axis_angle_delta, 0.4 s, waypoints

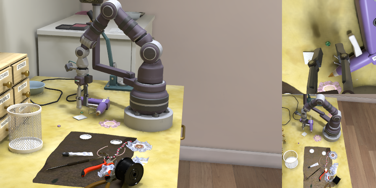R 140 -209 854, 0 0 -100, -93 -37 0, 26. Camera 881 1045 1337, -60 -74 -29, -78 62 4

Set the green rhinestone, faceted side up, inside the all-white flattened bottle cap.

position: 0.2 0.0 -2.2; rotation: 0.24 0.01 0.97 0.1
